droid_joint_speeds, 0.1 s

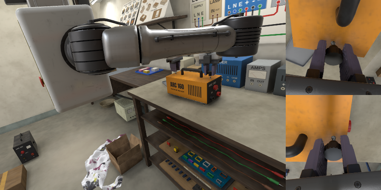R joints 85 29 -88 80 86 -88 -143, 610 -155 161, 0 0 -100, 24 -97 0, 25. L joints 81 21 -82 79 80 -93 151, 599 81 160, 0 0 -100, -100 -7 0, 25. Torso joints 320. Base. Camera -73 -613 395, 47 80 -37, 82 -55 -16

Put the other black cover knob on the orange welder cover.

[-0.03, 0.00, -0.01, 0.00, -0.02, 0.03, 0.00, 1.00, -0.04, 0.00, -0.01, -0.01, -0.03, 0.03, -0.01, 1.00, 0.000, 0.000, 0.000, 0.00]
